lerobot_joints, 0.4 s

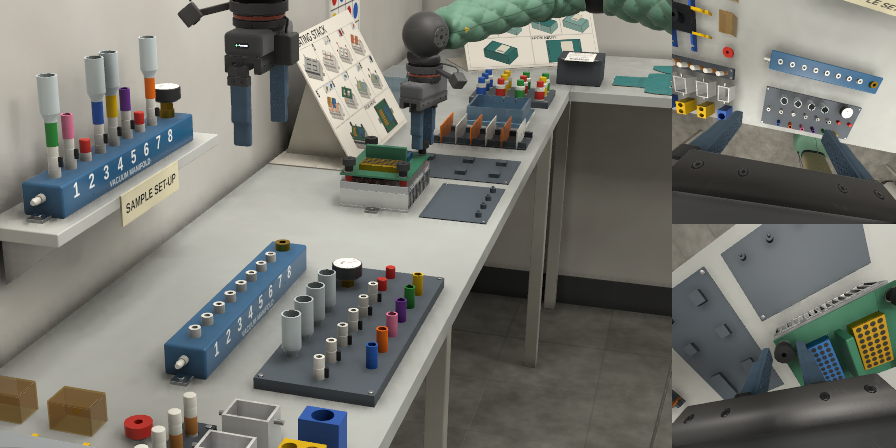R joints 93 57 -98 117 -91 84 75, 682 -264 92, 0 0 -100, 25 97 0, 34. L joints -21 121 21 102 118 -81 21, 692 556 328, 0 0 -100, 0 -100 0, 110. Torso joints 644. Base. Camera 195 1803 678, 29 -90 -34, -95 -31 0
{"right_j1.pos": 93.1, "right_j2.pos": 57.2, "right_j3.pos": -97.8, "right_j4.pos": 117.3, "right_j5.pos": -91.0, "right_j6.pos": 84.3, "right_j7.pos": 74.6, "right_grip.pos": 31, "left_j1.pos": -20.9, "left_j2.pos": 121.0, "left_j3.pos": 20.7, "left_j4.pos": 101.5, "left_j5.pos": 117.6, "left_j6.pos": -81.2, "left_j7.pos": 20.7, "left_grip.pos": 100, "t1.pos": 643.7, "forward.pos": 0.0, "left.pos": 0.0, "turn_left.pos": 0.0}

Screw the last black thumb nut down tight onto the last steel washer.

{"right_j1.pos": 95.0, "right_j2.pos": 57.1, "right_j3.pos": -99.5, "right_j4.pos": 117.5, "right_j5.pos": -90.5, "right_j6.pos": 83.9, "right_j7.pos": 24.4, "right_grip.pos": 31, "left_j1.pos": -20.6, "left_j2.pos": 121.3, "left_j3.pos": 20.6, "left_j4.pos": 101.3, "left_j5.pos": 118.1, "left_j6.pos": -81.5, "left_j7.pos": 20.5, "left_grip.pos": 100, "t1.pos": 638.6, "forward.pos": 0.0, "left.pos": 0.0, "turn_left.pos": 0.0}
